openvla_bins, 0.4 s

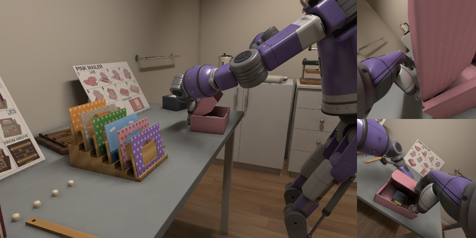R 242 -164 1101, -16 94 31, -94 -24 24, 48, tips 15 15 124, 21 78 125, 4 78 125, -12 79 122. L 63 -11 1169, 7 86 50, -27 50 -82, 82, tips 15 2 124, 21 -95 125, 4 -95 125, -12 -96 121. Base. Camera 1146, 0 -96 -27

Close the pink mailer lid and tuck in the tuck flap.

97 117 136 104 127 113 158 128 125 128 128 132 128 128 131 128 128 132 128 128 128 128 128 128 128 218 128 128 128 128 128 128 128 128 128 128 128 128 128 128 128
